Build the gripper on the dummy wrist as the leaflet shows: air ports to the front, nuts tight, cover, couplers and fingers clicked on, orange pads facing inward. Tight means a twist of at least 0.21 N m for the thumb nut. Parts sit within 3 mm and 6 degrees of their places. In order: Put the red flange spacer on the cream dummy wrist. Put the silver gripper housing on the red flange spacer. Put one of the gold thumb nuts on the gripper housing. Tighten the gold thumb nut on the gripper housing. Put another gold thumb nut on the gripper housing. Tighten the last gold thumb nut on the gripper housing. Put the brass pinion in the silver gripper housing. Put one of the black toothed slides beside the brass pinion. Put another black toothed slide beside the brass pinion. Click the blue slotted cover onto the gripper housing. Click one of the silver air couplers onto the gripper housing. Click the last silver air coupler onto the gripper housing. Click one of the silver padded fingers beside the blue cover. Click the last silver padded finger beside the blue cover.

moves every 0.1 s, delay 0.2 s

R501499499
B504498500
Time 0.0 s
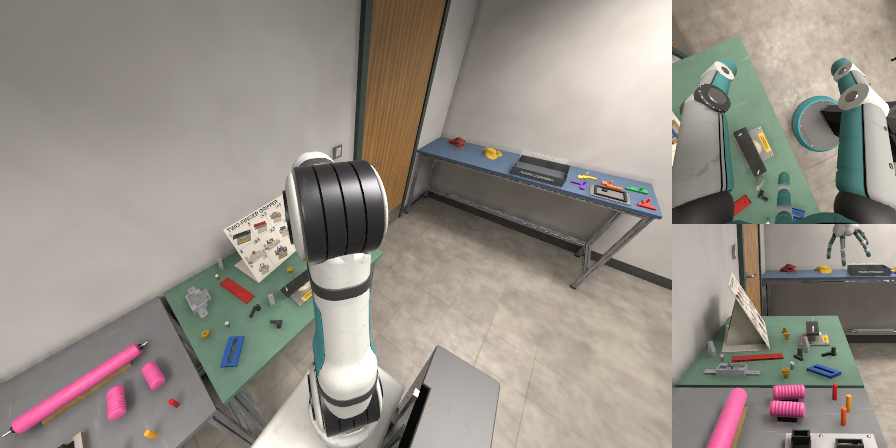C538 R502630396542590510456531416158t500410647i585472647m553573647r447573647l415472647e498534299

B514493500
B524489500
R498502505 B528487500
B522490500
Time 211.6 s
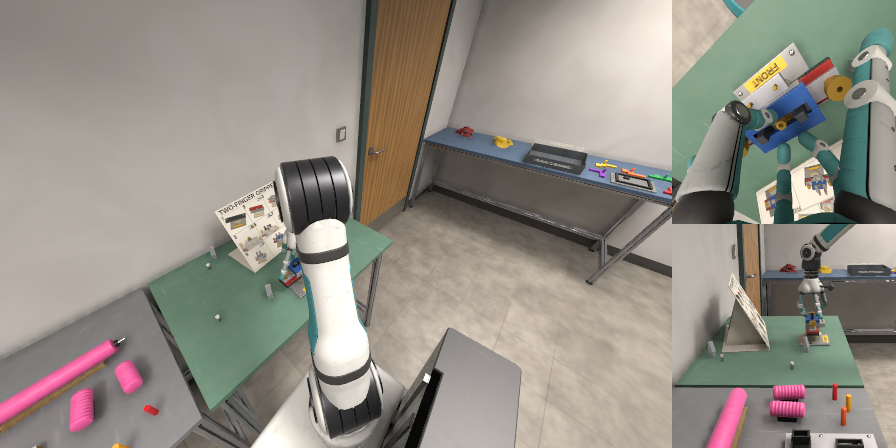C538 R464660399500600500427500568040t500473646i609465633m516523646r483522646l391464632e491541318

Rt500499500i504499496m500499500r500499500l496499496
R502501499t500498501i504499496
R503504498
R503506498
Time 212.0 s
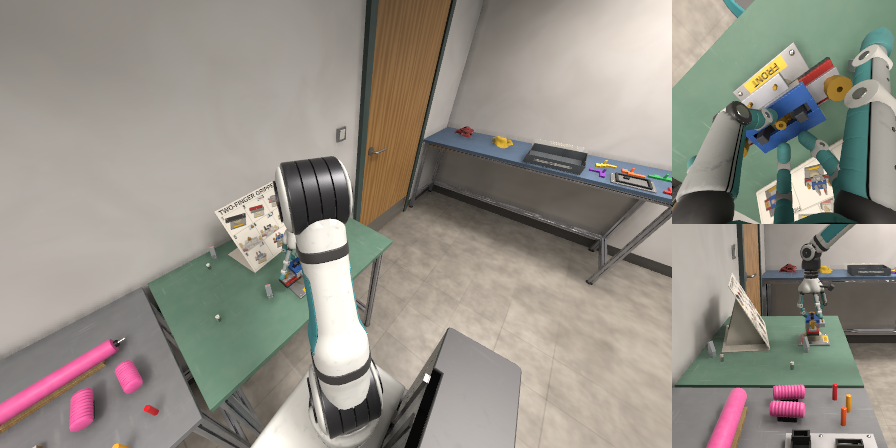C538 R464660399500600500427500568037t500473646i610465632m516521646r484521646l390464632e491541318

R502507498
R501509498
R501510499
R501509499t500501500i503499497m499499500r501499500l497499497
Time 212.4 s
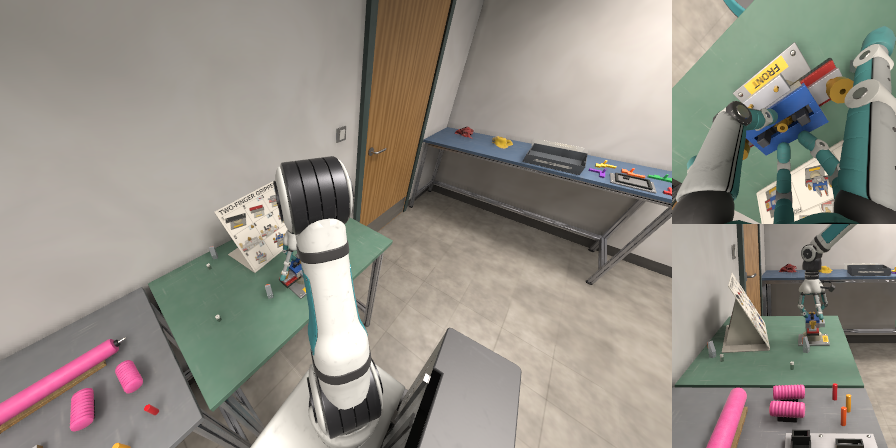C538 R464661399500600501427499568037t500474646i610465632m516522646r484521646l390465632e490541319

R501505499t500505498i501499499m497496498r503496498l499499499
R502502499t500510495i498500501m494492496r506492496l502500501
R502497499t500512494i495501504m493490495r507491495l505501504
R501495499t500495503i497501502m502503502r498503502l503501502
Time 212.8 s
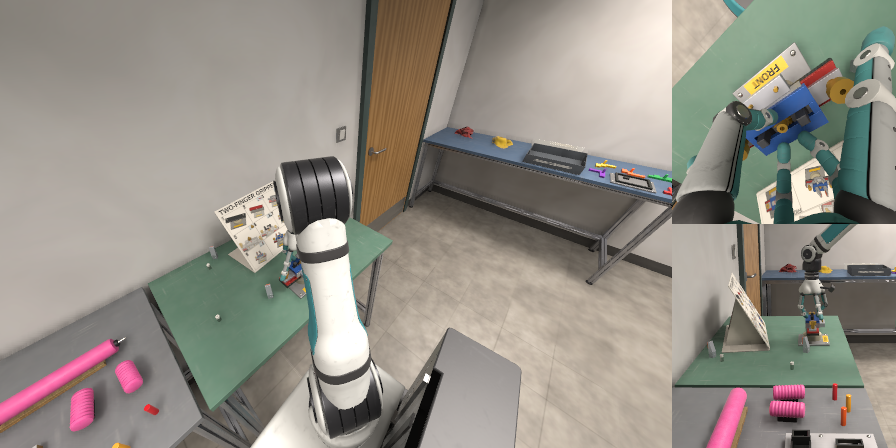C538 R464661398500600500427500568029t500479644i609465633m513519645r486519645l391464633e491541319

Rt500491505i508497493m504506504r496506504l492498493
hold
R501499499i510497491
Ri504499496m501501500r499501500l497499497
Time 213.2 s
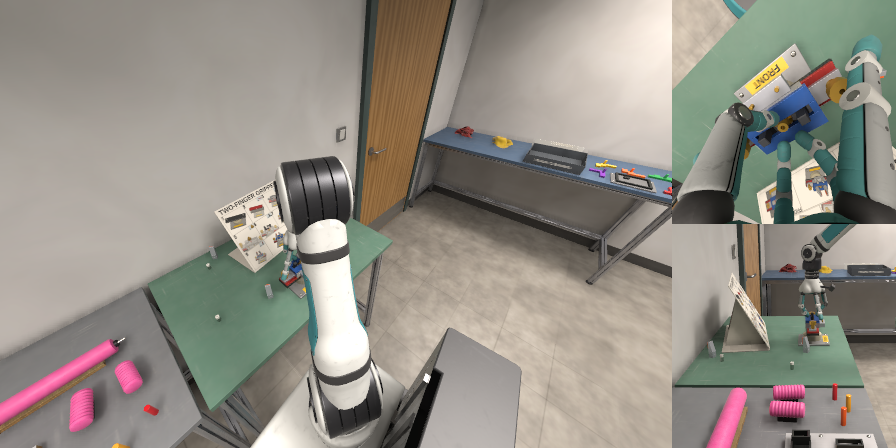C538 R465660398500600500427500568034t500475647i609464633m514520646r486520647l391465633e491540318

R501498499i502500498
R500492500i502499498
R500483500i503499498
R501475499i503499497l499500499
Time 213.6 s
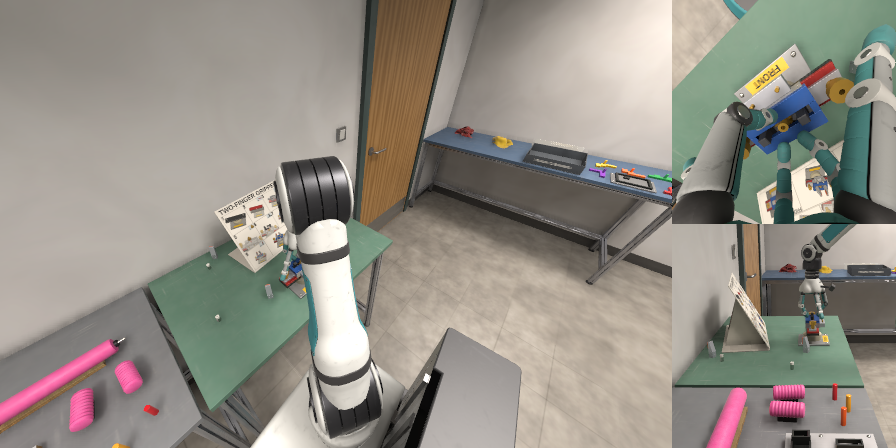C538 R465659398500600500427500568036t500474647i610464632m515521646r485521647l388464630e491540317

R501471499
R501476499i501500499
R501484499
R501492499
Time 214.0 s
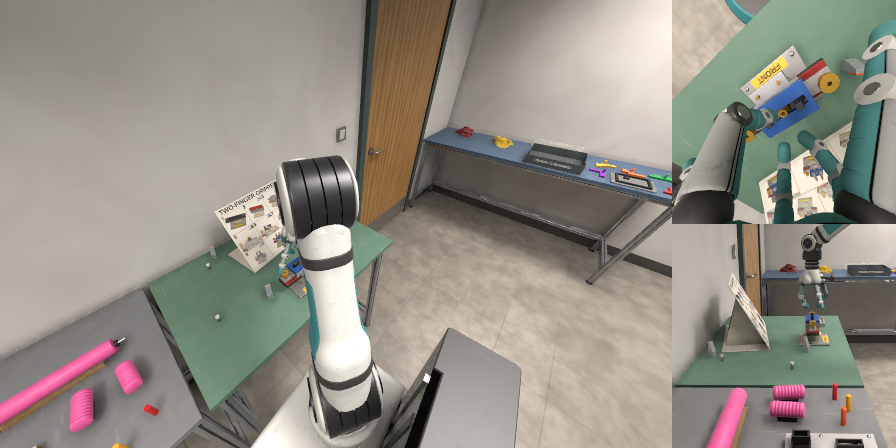C538 R465648398500600500427500568036t500474647i613463629m515521646r485521647l387464629e492538313

hold
hold
hold
B503499500
B512495500
